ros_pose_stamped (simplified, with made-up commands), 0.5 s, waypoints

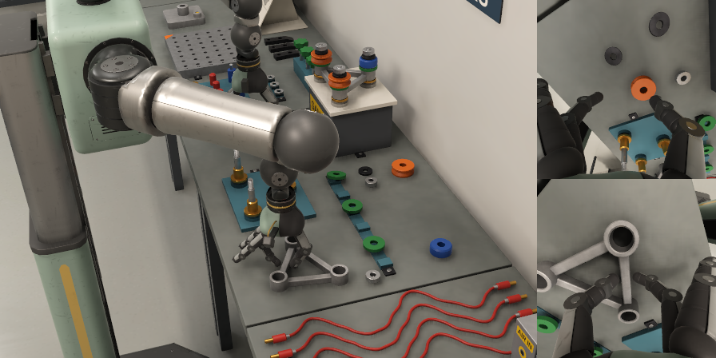R 340 -228 22, 0 0 -100, -87 50 0, 19, tips 0 -20 145, 23 100 131, 0 17 147, -23 99 132. L 398 268 96, 0 0 -100, 87 -49 0, 68, tips 0 43 145, 23 -102 129, 0 -42 147, -23 -102 129. Base. Camera 45 -1434 1067, 18 81 -56, 96 -26 -6
right_pose: {position: {x: 0.3399, y: -0.2285, z: 0.0224}, orientation: {x: -0.500, y: 0.866, z: 0.000, w: 0.002}}
right_gripper: {position: 0.0189}
right_thumb: {thumb_x: 0.0000, thumb_y: -0.0199, thumb_z: 0.1445}
right_index: {index_x: 0.0230, index_y: 0.1001, index_z: 0.1315}
right_middle: {middle_x: 0.0000, middle_y: 0.0167, middle_z: 0.1466}
right_ring: {ring_x: -0.0230, ring_y: 0.0995, ring_z: 0.1320}
left_pose: {position: {x: 0.3984, y: 0.2676, z: 0.0960}, orientation: {x: 0.862, y: 0.507, z: 0.001, w: 0.002}}
left_gripper: {position: 0.0678}
left_thumb: {thumb_x: 0.0000, thumb_y: 0.0434, thumb_z: 0.1450}
left_index: {index_x: 0.0230, index_y: -0.1024, index_z: 0.1291}
left_middle: {middle_x: 0.0000, middle_y: -0.0420, middle_z: 0.1469}
left_ring: {ring_x: -0.0230, ring_y: -0.1024, ring_z: 0.1291}
base: {forward: 0.0000, left: 0.0000, turn_left: 0.000}

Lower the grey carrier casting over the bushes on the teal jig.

right_pose: {position: {x: 0.3402, y: -0.2279, z: 0.0177}, orientation: {x: -0.500, y: 0.866, z: 0.001, w: 0.004}}
right_gripper: {position: 0.0000}
right_thumb: {thumb_x: 0.0000, thumb_y: -0.0120, thumb_z: 0.1427}
right_index: {index_x: 0.0230, index_y: 0.1020, index_z: 0.1295}
right_middle: {middle_x: 0.0000, middle_y: 0.0036, middle_z: 0.1428}
right_ring: {ring_x: -0.0230, ring_y: 0.1023, ring_z: 0.1293}
left_pose: {position: {x: 0.3983, y: 0.2679, z: 0.0958}, orientation: {x: 0.862, y: 0.507, z: 0.001, w: 0.002}}
left_gripper: {position: 0.0684}
left_thumb: {thumb_x: 0.0000, thumb_y: 0.0438, thumb_z: 0.1450}
left_index: {index_x: 0.0230, index_y: -0.1028, index_z: 0.1286}
left_middle: {middle_x: 0.0000, middle_y: -0.0424, middle_z: 0.1470}
left_ring: {ring_x: -0.0230, ring_y: -0.1029, ring_z: 0.1286}
base: {forward: 0.0000, left: -0.0001, turn_left: 0.000}
